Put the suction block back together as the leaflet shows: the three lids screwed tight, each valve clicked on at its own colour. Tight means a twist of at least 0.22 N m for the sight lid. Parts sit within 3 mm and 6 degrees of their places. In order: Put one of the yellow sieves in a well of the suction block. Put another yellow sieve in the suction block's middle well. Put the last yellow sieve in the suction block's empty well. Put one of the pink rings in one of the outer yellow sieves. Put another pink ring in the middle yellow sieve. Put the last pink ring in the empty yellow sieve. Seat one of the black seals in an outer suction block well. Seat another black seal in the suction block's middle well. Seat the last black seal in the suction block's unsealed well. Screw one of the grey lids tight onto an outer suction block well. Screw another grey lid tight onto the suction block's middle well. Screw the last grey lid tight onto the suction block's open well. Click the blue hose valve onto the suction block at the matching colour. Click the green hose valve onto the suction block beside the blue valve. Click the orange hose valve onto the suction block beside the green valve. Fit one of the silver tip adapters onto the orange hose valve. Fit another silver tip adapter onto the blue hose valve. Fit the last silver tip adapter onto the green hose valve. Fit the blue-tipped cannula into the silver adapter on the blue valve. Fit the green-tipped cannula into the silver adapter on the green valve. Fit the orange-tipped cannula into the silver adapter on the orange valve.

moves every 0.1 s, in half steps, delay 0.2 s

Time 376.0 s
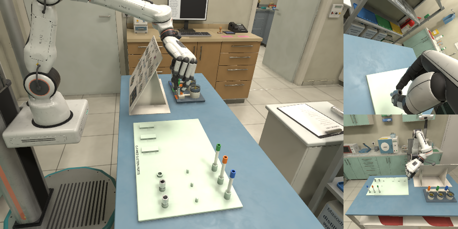C531 R511597468488596476575493435002t522550676i523584678m510564590r486560580l469559572e394514475

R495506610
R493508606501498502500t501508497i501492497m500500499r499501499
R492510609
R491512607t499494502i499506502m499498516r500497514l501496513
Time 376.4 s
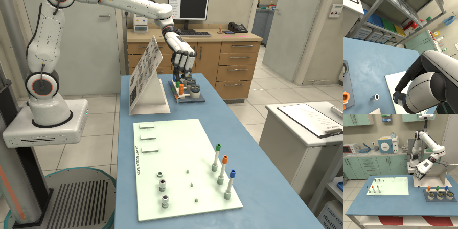C531 R512598491488596476575493435000t522558674i524576676m510564590r486560580l469559572e400516482

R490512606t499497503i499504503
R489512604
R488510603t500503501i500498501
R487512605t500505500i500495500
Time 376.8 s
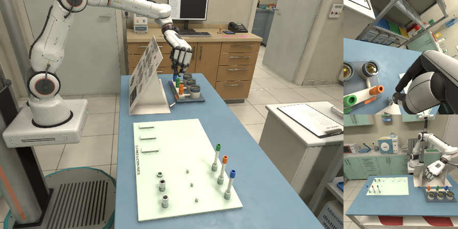C531 R510600515487596476576494435000t521555676i523580677m509561602r486557590l470555582e406521492

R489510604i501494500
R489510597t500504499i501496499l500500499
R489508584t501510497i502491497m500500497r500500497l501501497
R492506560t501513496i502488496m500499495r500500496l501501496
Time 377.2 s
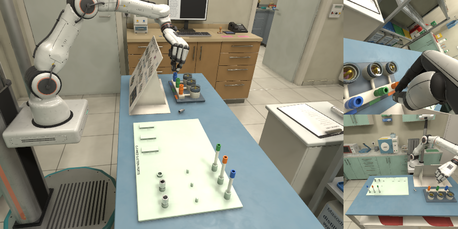C531 R509603539487596476576494435000t521558677i523577679m509562605r486557593l470555585e411529505

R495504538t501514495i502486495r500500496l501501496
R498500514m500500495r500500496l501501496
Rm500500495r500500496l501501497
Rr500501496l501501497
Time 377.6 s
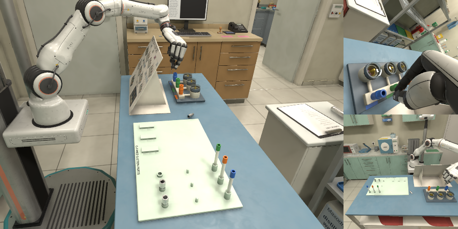C531 R507605553487596476576494435000t521559677i524575679m509561601r486557590l470556581e414537513

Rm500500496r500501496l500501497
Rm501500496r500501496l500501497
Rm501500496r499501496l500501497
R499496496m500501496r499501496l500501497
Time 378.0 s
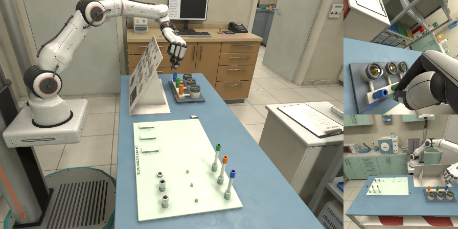C531 R507605554487596476576494435000t521559676i524575678m509561596r486558585l470558577e414537513

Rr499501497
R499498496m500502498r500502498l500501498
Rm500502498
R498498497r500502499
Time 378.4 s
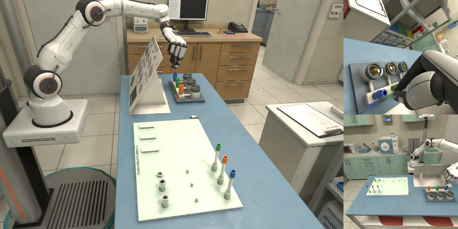C531 R507605553487596476576494435000t521559676i524575678m509562591r486559580l469559573e414537513

hold
Rt501511497i501491497
Rt500493502i499512503m500499502r500500501
Rt500473504i497540504m500498506r500499502l501499502
Rt499440502i497560500m500498511r500498505l501498505
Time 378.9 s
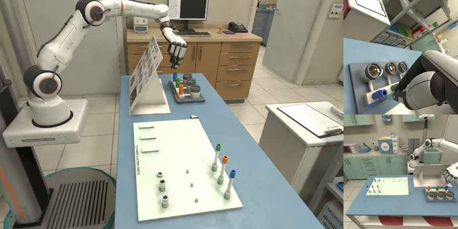C531 R507605553487596476576494435000t521559677i523575678m509564589r486561579l469560572e414536513

Rt500433497i498558495m500499512r500498507l501497509
Rt501457496i501533495r500498506l501498506
Rt501477495i502516496m500500506r500499503l500499503
Rr500500503l500500502
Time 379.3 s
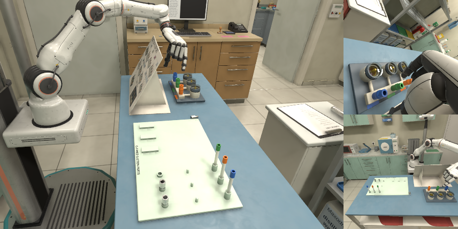C531 R507605553487596476576494435082t521497679i520639679m509562601r486559586l470557579e414536513

Ri500502499r500500503l500500502
Rl500500502
R500496493500498500500t500505501i499497500r500499505l501499503
R501494487502494499500t500511501i500491500
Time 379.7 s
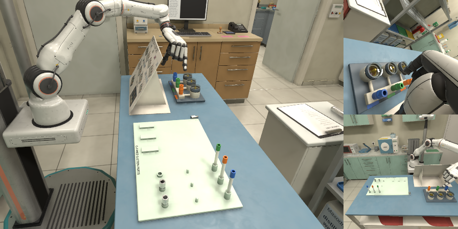C531 R507605553487596476576494435097t521484675i522643678m509562605r486558590l469556582e414536513

R504490478503486500500t500513501i500492499
R507488465504476502500t500513500i500494498
R509484454506468501500t500513500i500493499
R509482447506466501500t500513500i500489500
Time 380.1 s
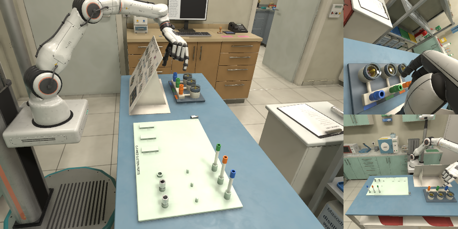C531 R508604550488596476581495442080t522496677i522633678m509562605r486557594l470555584e412533510

R509482444506464501500t500513500i500486500
R511484443507464500500t500512500i500487500
R511484443507462500500t500510499i500487493
R511484443506462501500t500509494i500488485
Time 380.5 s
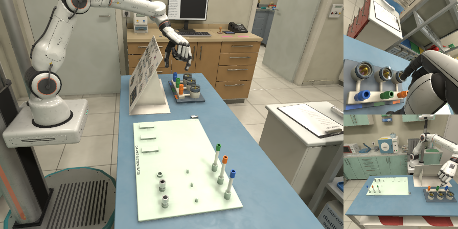C531 R511601539493597477593498464057t522512676i521619678m509562606r486557594l470555584e405523498

R512486445506464501500t500510487i502488480
R513488443506464501500t500508486i502490486
R512490442507464503500t500503491i502490493
R511492440505464504500t501505490i501491499
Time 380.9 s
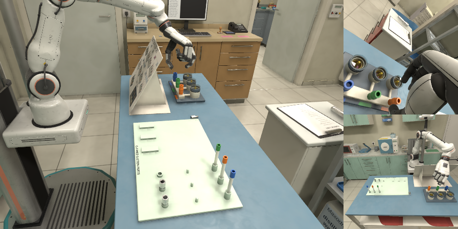C531 R514599528498598479600501492035t522526668i523602660m509562606r486557594l470555584e397516486

R511494440505464504500t502510493i501495500
R512494442505464504500t502512494i500497500
R514494441505464504500t501509498
R514496441505464504500t499495502
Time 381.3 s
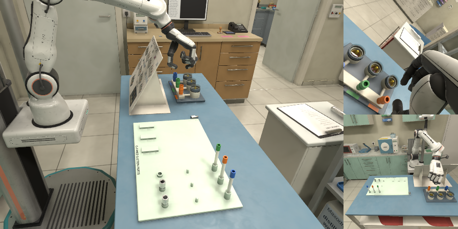C531 R517598516500598482598504520022t523535656i524593657m509562606r486557594l470555584e392513478

R512500442505464504500t500497499i501496499m500500498r500500498l500500499
R513504443505464504500t501502500i500499500m499500500r499500500l500500501
R513508446504462505500t501505498i500498499r500500499l500501500
R513510449504464505500t501507498i501496498m500500497r500501497l500501498
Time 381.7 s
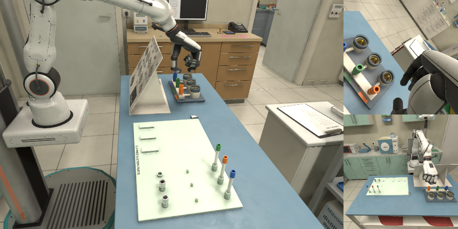C531 R520598504502599485588505546019t523536655i525590656m509562604r486557593l470555584e392513473

R511516450502464506500t500501500i500500499m500500501r500500501l501500500
R511520450502464506500t500502500i500498500m500500499r500500499l501500499
R510524453502464506500t500500501i499503502m500500503r500500502l500499502
R508526457502464506500r500500501l500500501
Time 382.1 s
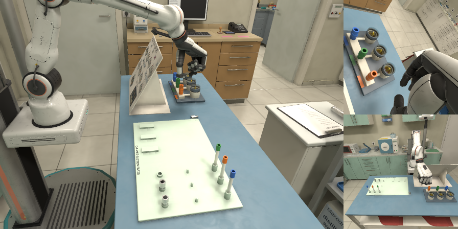C531 R523600493503599487572507569012t524542654i525589655m509562604r486557593l470556584e398515470

R510530459499462506500
R510534459499464506500
R508538460499464506500
R506540461497464507500
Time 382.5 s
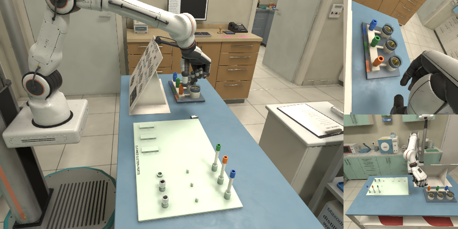C531 R525606484503599488549509587013t524542655i525591657m509562606r486557594l470556585e409519466

R509542464497464507500
R509542464497462507500
R509544464497462507500
R509542464497464507500
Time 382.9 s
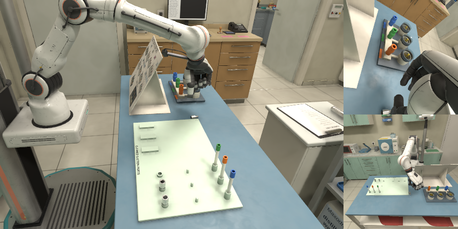C531 R527615476503599487523512597013t524542655i525591657m509562606r486557594l470556585e421527463

R507540465499466506500
R507536468499470506500
R504528475498476504500
R503520483498482504500
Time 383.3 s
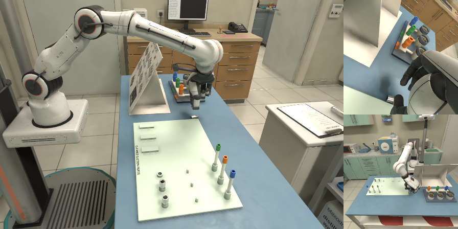C531 R529625469503599488495513599013t524542655i525591657m509562606r486557594l470556585e433537459

R501510492497490502500
hold
hold
R497498500500500500500
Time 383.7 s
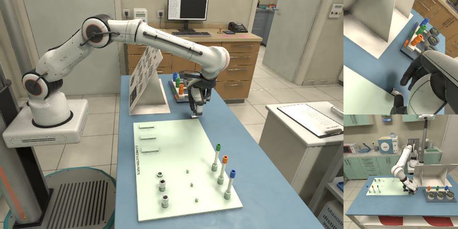C531 R530628465503599487484514598013t524542655i525591657m509562606r486557594l470556585e438544457

hold
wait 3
R497500502
hold
R498498501
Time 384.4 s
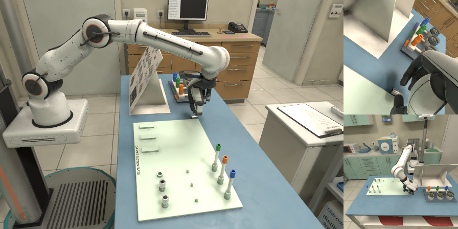C531 R530629465502599486484514598013t524542655i525591657m509562606r486557594l470556585e438544458

hold
hold
R497506502497496500500
R497516502493490500500
R498524504493488500500
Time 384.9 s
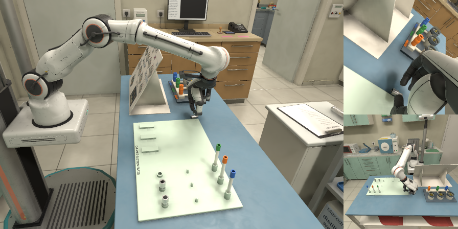C531 R530629466503599486483514598013t524542655i525591657m509562606r486557594l470556585e438544458

R497524502494490502500
R497520502496494501500
R498514501
R497512500
